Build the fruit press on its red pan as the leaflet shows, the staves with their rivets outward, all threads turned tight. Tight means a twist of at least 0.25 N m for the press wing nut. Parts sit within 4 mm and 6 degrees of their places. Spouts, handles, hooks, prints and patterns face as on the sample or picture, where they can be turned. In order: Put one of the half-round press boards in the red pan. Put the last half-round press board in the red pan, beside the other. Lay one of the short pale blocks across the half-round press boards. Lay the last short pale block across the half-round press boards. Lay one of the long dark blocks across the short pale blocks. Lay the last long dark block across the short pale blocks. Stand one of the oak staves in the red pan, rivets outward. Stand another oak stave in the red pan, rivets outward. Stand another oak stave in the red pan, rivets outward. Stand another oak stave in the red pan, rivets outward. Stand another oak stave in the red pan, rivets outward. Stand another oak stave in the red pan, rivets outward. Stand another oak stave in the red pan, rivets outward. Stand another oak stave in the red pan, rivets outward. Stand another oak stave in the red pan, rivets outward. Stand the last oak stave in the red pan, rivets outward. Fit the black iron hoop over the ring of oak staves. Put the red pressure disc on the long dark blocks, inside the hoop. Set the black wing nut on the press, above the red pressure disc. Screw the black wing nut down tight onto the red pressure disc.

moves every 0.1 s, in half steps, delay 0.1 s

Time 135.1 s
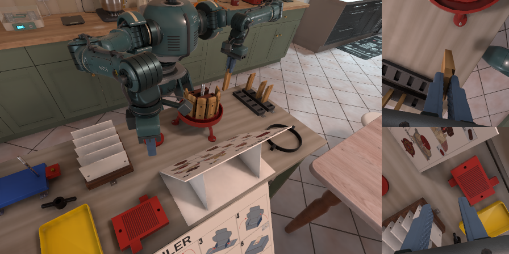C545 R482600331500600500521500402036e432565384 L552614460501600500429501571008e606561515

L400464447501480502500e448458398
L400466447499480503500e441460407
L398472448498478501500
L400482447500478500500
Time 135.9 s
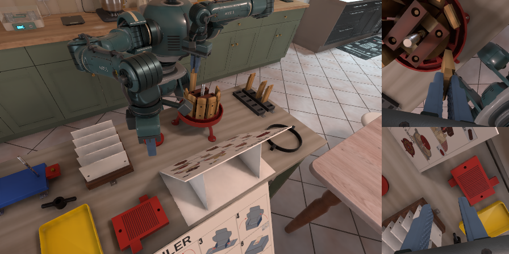C545 R482600331500600500521500402036e432564384 L509605438501600501412500547008e577547476

L455524476e458504471
L479532489501496502500e483512483
L494524496
hold
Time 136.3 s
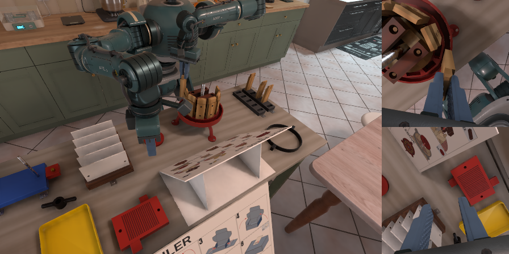C545 R482600331500600500521500402036e432565384 L500610434500600501409500541008e567547469

hold
hold
hold
L513510495499500498500
L523518492499500496500
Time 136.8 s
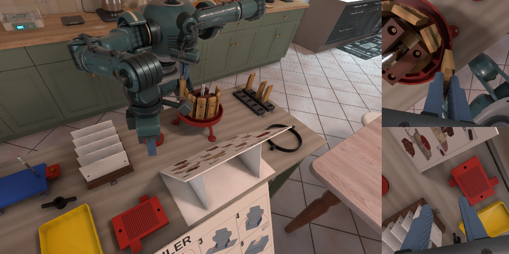C545 R482600331500600500521500402036e432564384 L500611434500600500409500541008e567548468

L524524491
L517524494499498498500
L509524497
L504524499
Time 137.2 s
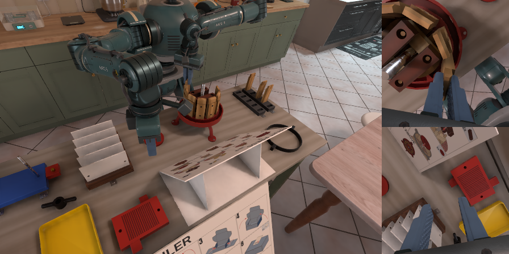C545 R482600331500600500521500402036e432564384 L505616432502600500409502540008e569550468

L502526499
L502530499
L502534499
L504534499
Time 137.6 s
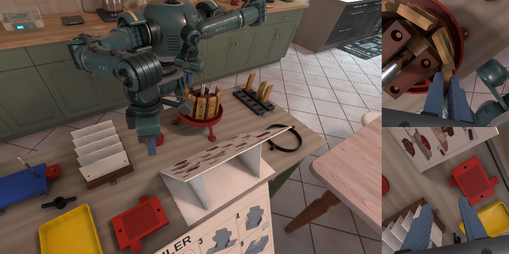C545 R482600331500600500521500402036e432564384 L505621432501600500409501540008e570553468

L504530499
L504528499
L504530499
L504528499
L504514499
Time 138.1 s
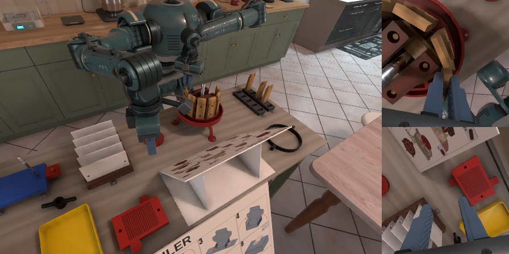C545 R481600331500600499521499402036e432564384 L504622432501600499408501540008e570554467

L504504499
L504500499
hold
hold
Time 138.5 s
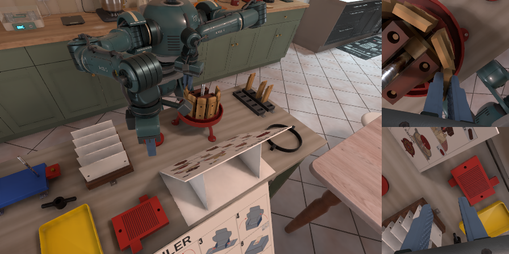C545 R481600331500600500521500402036e432565384 L505622432501600500409501540008e570554467

hold
L502498499
L502498499501500496512
hold
L502498499499500498500
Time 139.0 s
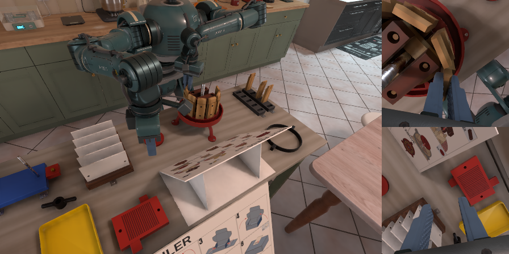C545 R482600331500600500521500402036e432564384 L505622432501600500409501540011e570554467

hold
L500496500e497490503
L500478500
L501458502
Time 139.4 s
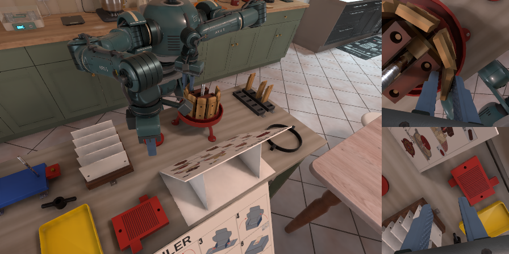C545 R482600331500600500521500402036e432564384 L505622432502600499409502540020e569553467

L506444504500502500500
L515440512500504500500
L537458527500508500500
L561482544501512502500e560494548
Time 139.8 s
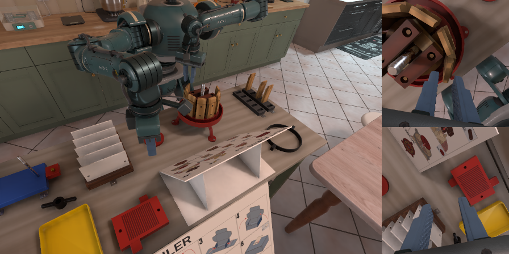C545 R482600331500600500521500402036e432565384 L506611433502600499409502542020e571548470

L580502556501516502500e576504564
L591512563500516500500e582514574
L594518566502518499500e581520583
L595518568502518499500
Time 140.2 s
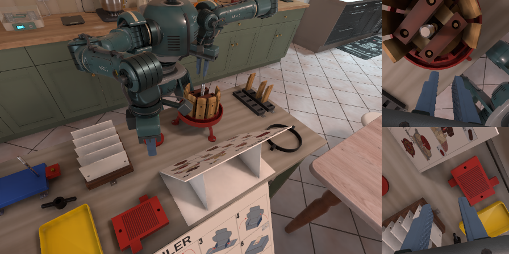C545 R482600331500600500521500402036e432565384 L522610443501600499414502551020e586549483

L592516567502518499500
L592516567500518500500
L592516567500518500500
L592516567502518499500e538530616
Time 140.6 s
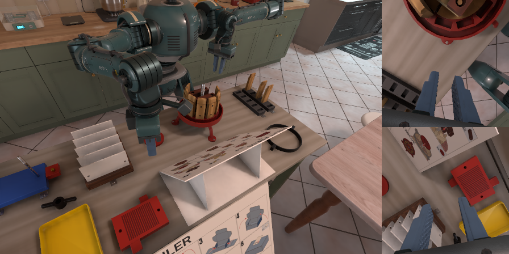C545 R482600331500600500521500402036e432564384 L542613457501600499421501562020e601555504

L592516567502518499500
L591516565500518500500
L592518567500518500500
L593516568500518500500
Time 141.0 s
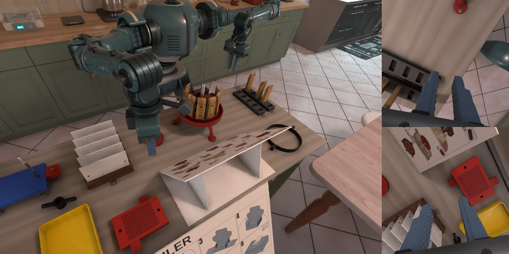C545 R482600331500600500521500402036e432564384 L561617471500600499430501572020e608563530

L592516567500518500500
L594516566500518500500
L594516566501516497500
L592518567501516497500
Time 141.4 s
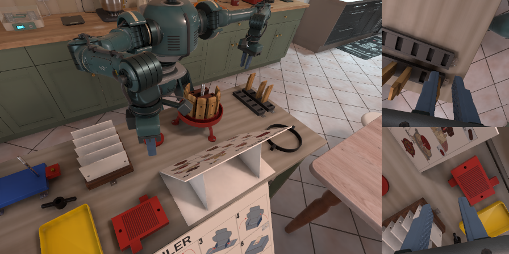C545 R482600331500600500521500402036e432564384 L581620484499600499440500580020e605573556

L578526557500516500500
L560536542500512500500
L537542525499508498500
L516540509
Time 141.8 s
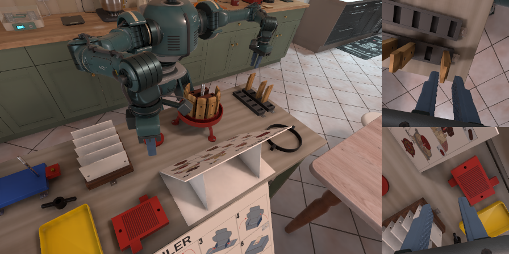C545 R482600331500600500521500402036e432564384 L598626496499600500449500586020e598578571

L503526503
hold
hold
hold
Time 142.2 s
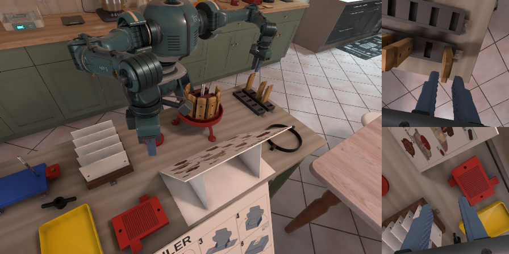C545 R482600331500600500521500402036e432564384 L600631497500600499451501587020e597579573

L499520498501500497500
L497540499503498497500
L496548501501498497500
L498540501
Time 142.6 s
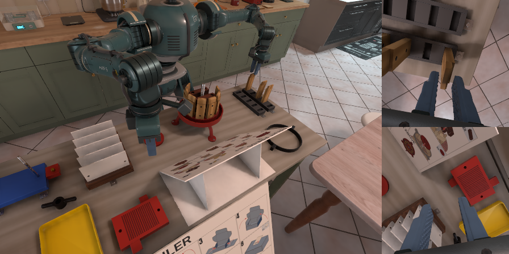C545 R482600331500600500521500402036e432564384 L599636497501600500450500587020e598579572

L500524500
hold
hold
L500500500500500500480
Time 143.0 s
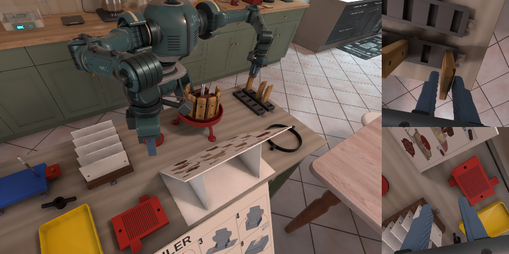C545 R482600331500600500521500402036e432564384 L599641497502600500450501587020e598580572

hold
hold
hold
L500496500
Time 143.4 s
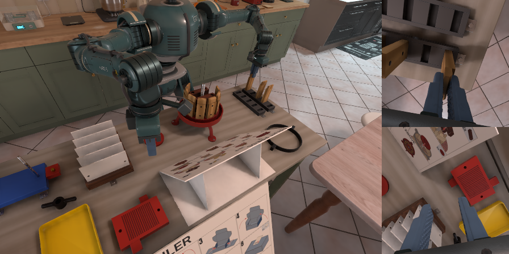C545 R482600331500600500521500402036e432564384 L599641497502600500450501587008e598580572

L500480500
L497458499
L488436491
L474422482
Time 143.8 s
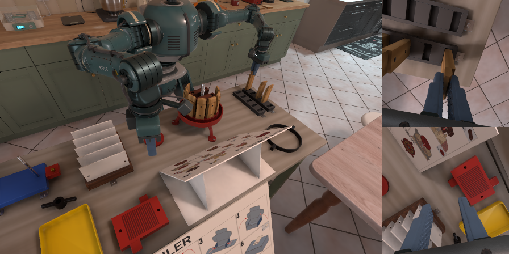C545 R482600331500600500521500402036e432564384 L599635497502600500450501586008e597579573

L450432467
L426452454501500502500e530472442
L412466445e535462421
L406472440e535458409
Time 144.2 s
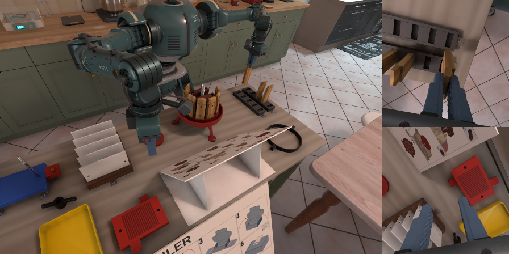C545 R482600331500600500521500402036e432564384 L587622490502600500450501586008e602576565

L404476441
L402476440
L404476439
L404476439e502452376
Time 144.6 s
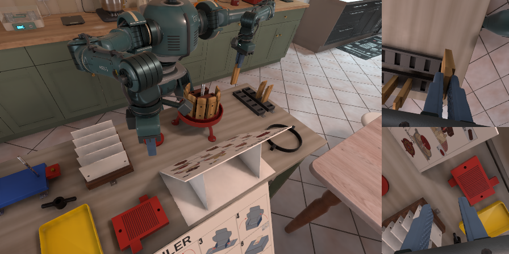C545 R482600331500600500521500402036e432564384 L566617478502600500450501586008e608567543

L404476439499500503500e487450375
L404476439e476456375
L402476440e464460377
L404476439499500503500e454460385
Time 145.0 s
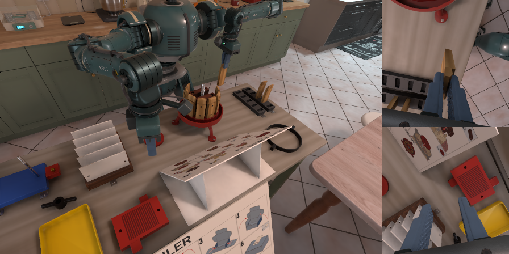C545 R482600331500600500521500402036e432565384 L546612466502600500450501586008e605557516

L404476439e443464391
L404476439e435468398
L405476443501500502500e431472408
L407478444e428476418
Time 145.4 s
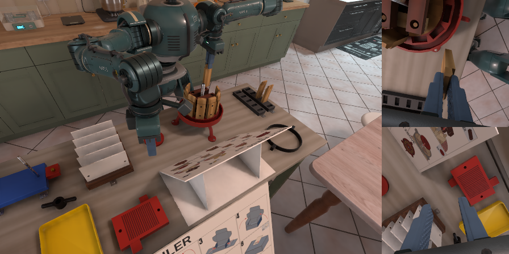C545 R482600331500600500521500402036e432565384 L526607454501600500450501586008e593549493

L424492453e438486435
L445508465
L467524478
L483534489
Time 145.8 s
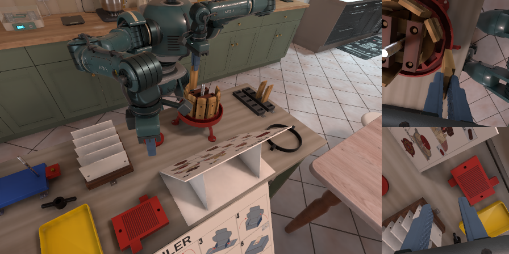C545 R482600331500600500521500402036e432564384 L511607445501600500450500586008e580546478

L497526497
hold
hold
hold
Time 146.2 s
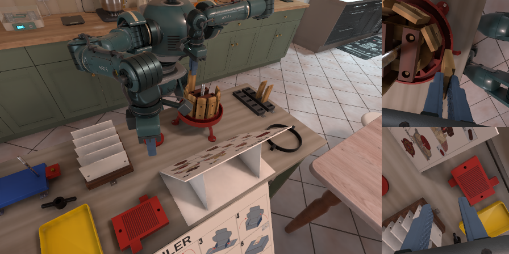C545 R482600331500600500521500402036e432564384 L510611445500600500450500586008e578548476

L507508489
L511518479499500498500
L511524477
L507522483499500498500
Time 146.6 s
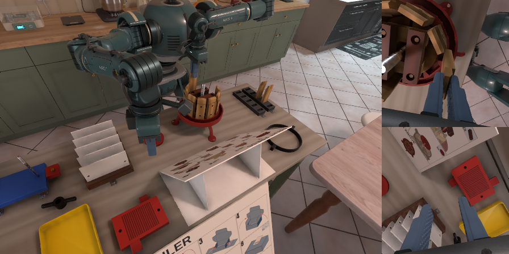C545 R482600331500600500521500402036e432564384 L511613442501600500450501586008e578550475

L504522492
L501524497
L500526500
L501530497e499506496
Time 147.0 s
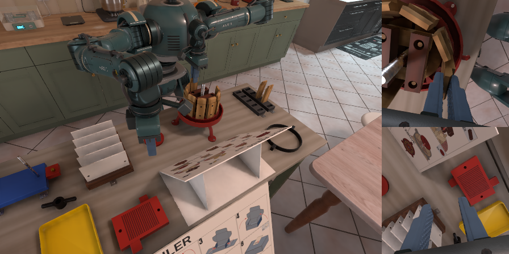C545 R482600331500600500521500402036e432564384 L512618440501600500450501586008e578552474

L501534497
L501534497
L502530499
L502528499
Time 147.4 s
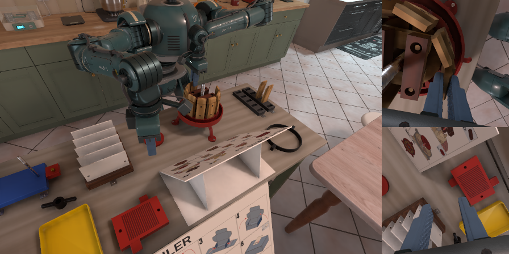C545 R482600331500600499521500402036e432564384 L512622440501600500450500586008e578554473

L502530499
L502528499
L501514497
L501502497
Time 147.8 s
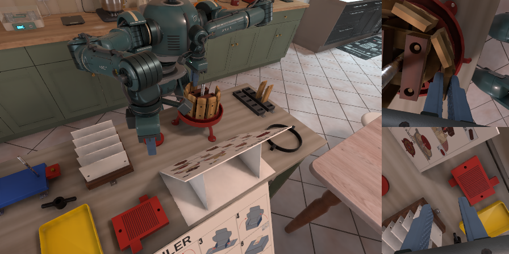C545 R481600331500600499521499402036e432564384 L512622440501600500450500586008e578554473

L501500497
hold
hold
hold
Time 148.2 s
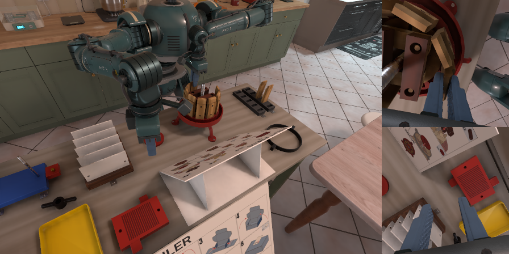C545 R481600331500600500521500402036e432565384 L512622440501600500450500586008e578554473

L502500499499500498512
hold
hold
hold
L500496500
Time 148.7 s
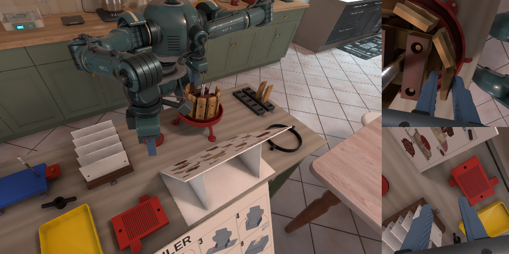C545 R482600331500600500521500402036e432564384 L512622440501600500450500586020e578554473

L500478500
L500458500
L505442502
L515438507500500500507
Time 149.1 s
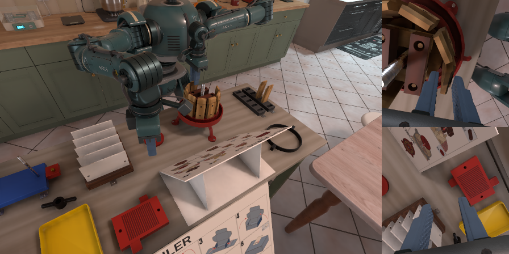C545 R482600331500600500521500402036e432564384 L512618440502600500450501586020e578552474

L542456517e531480540
L570482528e555496557
L592504537e568512571
L604516541e576524585
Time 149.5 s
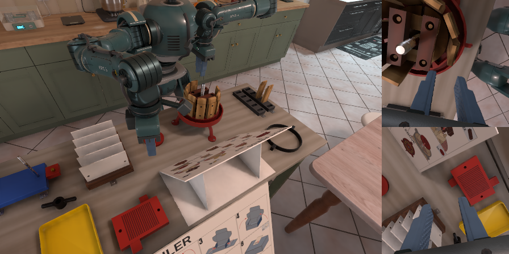C545 R481600331500600500521500402036e432564384 L520609443502600500450501586027e584548482

L607518542500502500500e569526592
L610518545e564530600
L609518543500500500500e555532604
L609520543e544534605
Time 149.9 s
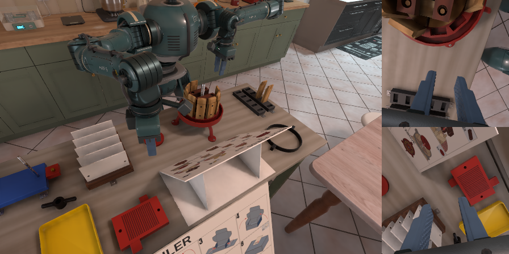C545 R482600331500600500521500402036e432564384 L543612452501600500450501587027e600554501

L609520543e534534605
L607518544e524536602
L607518544500500500500e515534599
L609518543e506530593
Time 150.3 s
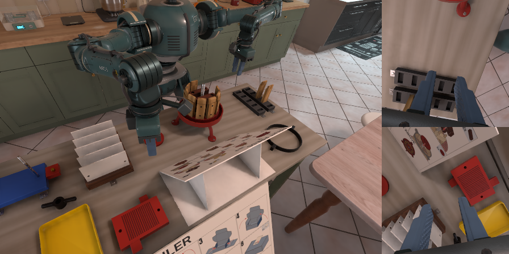C545 R482600331500600500521500402036e432565384 L566616460501600500450501587027e608562523

L607518544e499528585
L607518544e495530574
L607518544e492524565
L605520543500500500500e490520555
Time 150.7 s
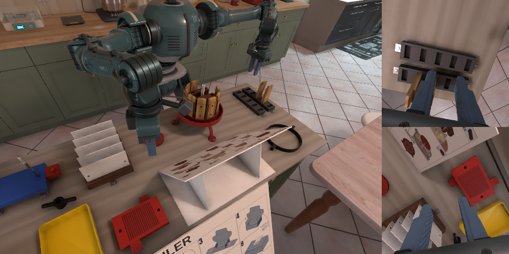C545 R482600331500600500521500402036e432565384 L589619469500600500450500587027e608568542

L592528537e490518544
L572536529
L545544518
L518542508
